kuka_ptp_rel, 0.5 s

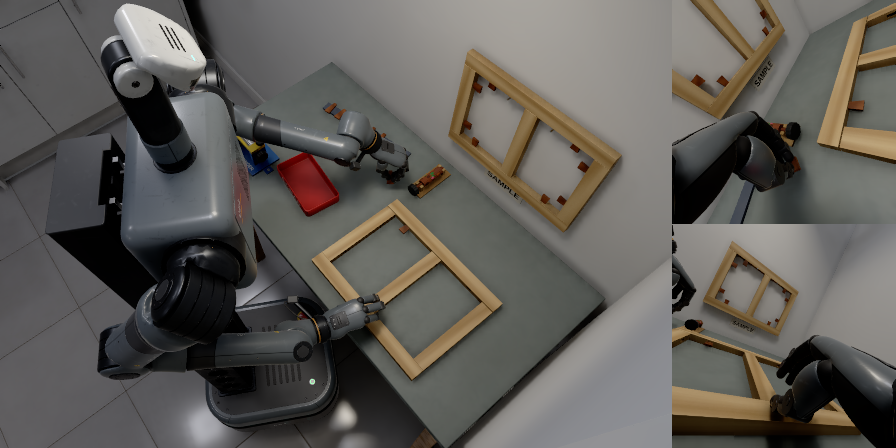R joints -49 2 -14 115 121 -16 -115, 346 -96 45, 61 29 -74, 77 -1 64, 25, tips 17 26 123, 25 67 124, 6 67 124, -13 40 67. L joints -11 36 -22 110 15 -50 20, 479 268 54, 0 2 -100, -98 19 0, 0, tips 17 -39 122, 24 -54 124, 6 -56 124, -14 -43 57. Torso joints 787. Base. Camera 251 -516 1226, 4 49 -87, 99 -16 -5

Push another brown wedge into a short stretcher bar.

R: GRIP(37.3)
L: PTP_REL {A1 -2.44, A2 -19.58, A3 -5.53, A4 -1.85, A5 -31.54, A6 -10.12, A7 21.10}
L: GRIP(0.0)
